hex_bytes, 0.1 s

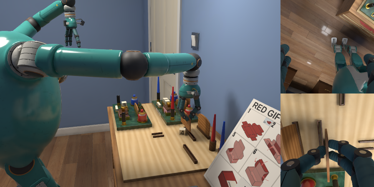R 194 397 897, -3 100 0, -98 -3 -18, 0, tips 0 -9 145, 12 8 146, -12 8 147. L -392 124 1352, 0 100 -1, 62 -1 -78, 126, tips 0 75 145, 12 -74 147, -12 -74 147. Base. Camera 507, -1 31 95, 100 3 0

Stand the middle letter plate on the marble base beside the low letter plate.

7188E97C978A7EC802FEF800800800800800800800800800800800800800800800000800800800800800800800800800800800800
